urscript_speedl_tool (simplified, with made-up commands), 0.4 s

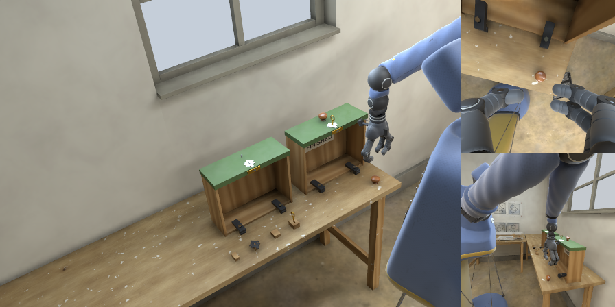R 449 1117 1464, 1 100 -1, 76 0 65, 46, tips 0 -35 159, 15 33 160, -15 33 161. Base. Camera 1268, -8 57 82, 99 15 0

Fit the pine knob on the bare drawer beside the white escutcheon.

speedl(in_tool([-0.001, 0.000, 0.154, 0.01, 0.01, -0.03]), a=5)
rq_move(178)
set_thumb([0.000, 0.000, 0.000])
set_index([0.000, 0.000, 0.000])
set_middle([0.000, 0.000, 0.000])
set_base([0.000, 0.000, 0.000])
